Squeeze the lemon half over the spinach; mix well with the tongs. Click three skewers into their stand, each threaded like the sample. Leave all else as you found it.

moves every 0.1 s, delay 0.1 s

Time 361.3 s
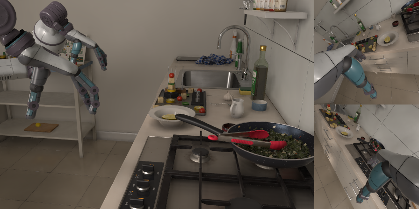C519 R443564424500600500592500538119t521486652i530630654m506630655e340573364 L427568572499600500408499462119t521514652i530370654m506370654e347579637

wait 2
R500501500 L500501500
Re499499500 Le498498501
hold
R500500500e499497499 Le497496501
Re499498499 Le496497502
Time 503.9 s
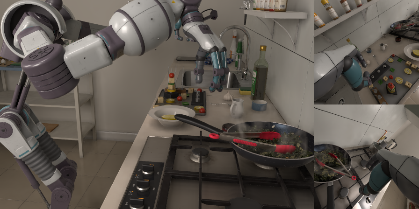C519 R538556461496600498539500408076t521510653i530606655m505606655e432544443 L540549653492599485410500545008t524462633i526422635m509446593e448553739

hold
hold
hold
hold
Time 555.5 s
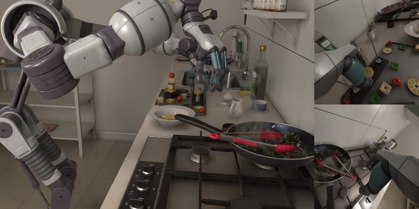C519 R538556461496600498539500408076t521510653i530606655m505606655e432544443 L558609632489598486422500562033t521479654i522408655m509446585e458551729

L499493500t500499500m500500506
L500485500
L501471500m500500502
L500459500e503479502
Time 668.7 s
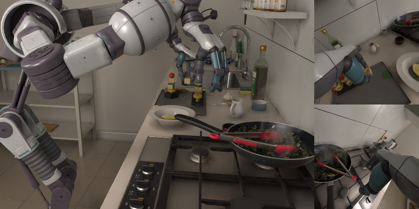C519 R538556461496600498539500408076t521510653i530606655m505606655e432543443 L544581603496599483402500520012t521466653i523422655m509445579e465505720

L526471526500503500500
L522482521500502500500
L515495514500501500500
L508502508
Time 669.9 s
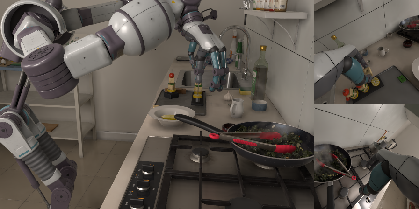C519 R538556461496600498539500408076t521510653i530606655m505606655e432544443 L555574615495598483403500524013t521466653i523422655m509444579e463506722

L500525500e502510500
L500534500e503515500
L500545500e505522498
L500549500e505525498
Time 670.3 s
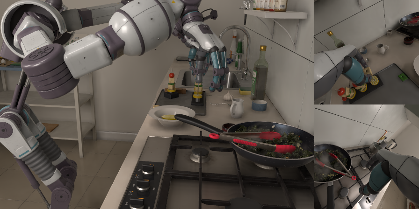C519 R538556461496600498539500408076t521510653i530606655m505606655e432544443 L555583614495599483403500524012t521466653i523422655m509444579e464509722

L500544500e504523498
L499537500t502493499i501507498e502520500
L499521500t500498500i500502500e501513500
L499511500t500501500i500499500e501506499
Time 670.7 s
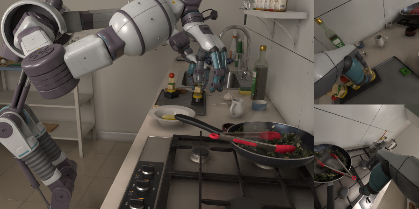C519 R539556461496600498539500408076t521510653i530606655m505606655e432544443 L555603615495599483403499525013t521466653i523422655m509444579e466520721

hold
Lt500501500
Lt500501500i500499500
Lt500503500i500497500
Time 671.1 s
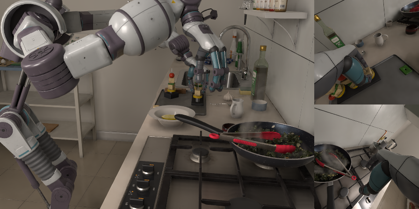C519 R538556461496600498539500408076t521510653i530606655m505606655e432544443 L555604615495599483403500524015t521467653i523420655m509444579e467520721

Lt500504500i499496500
Lt500503500m500500501
L500499500t501500500i499497500m500501507
L500493500
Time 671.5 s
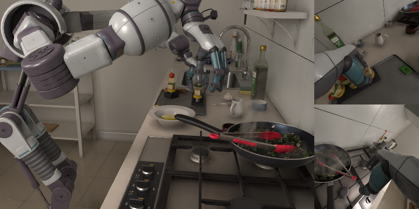C519 R538556461496600498539500408076t521510653i530606655m505606655e432544443 L555604615495599483403500524021t521471653i522416655m509444579e467520721

L500484500m500500507
L500469500m500499505e497482502
L500456500i500501499m500499504e496476502
L500448500e494473503
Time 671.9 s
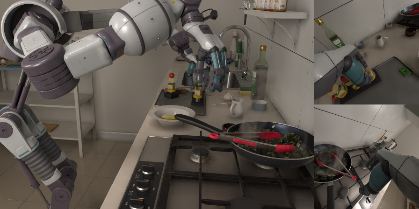C519 R539556461496600498539500408076t521510653i530606655m505606655e432544443 L555595615496599483403500524020t522470653i522414655m509445588e465514722

L500451500500501500500m499500503e494476503
L500461500e496481501
L500475500m500500502e497488501
L501487500m500501502e499492499
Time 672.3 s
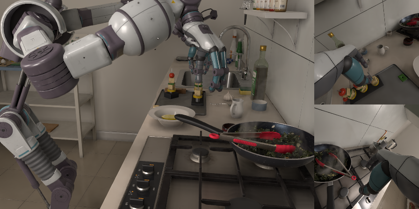C519 R538556461496600498539500408076t521510653i530606655m505606655e432544443 L555577614496599483403500525020t522470653i523415654m508445591e463506723

L501495500
hold
hold
hold
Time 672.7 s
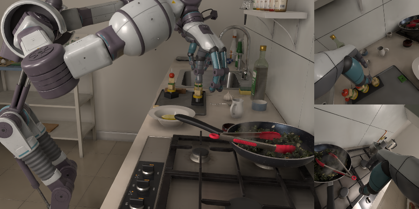C519 R538556461496600498539500408076t521510653i530606655m505606655e432544443 L555575614496599483403500525019t522470653i523415654m508446593e463505722

Lt500504501i500494502
Lt500516503i499481503
Lt500530502i499468501
Lt500533499i499468497
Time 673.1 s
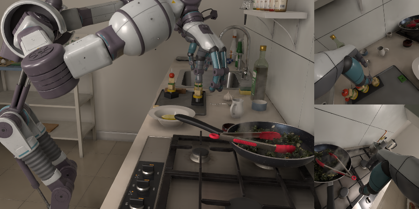C519 R538556461496600498539500408076t521510653i530606655m505606655e432544443 L555574614496598483403500525036t521480656i522401657m508446593e463505722

Lt500528495i500476495
Lt500516496
hold
Li500494498
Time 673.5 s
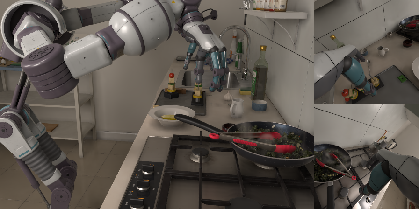C519 R538556461496600498539500408076t521510653i530606655m505606655e432544443 L555575614496598483403500525081t521512652i522376654m508446593e463505722

hold
hold
L499502498t500492502i500504501
L497504495t500489502i500508501
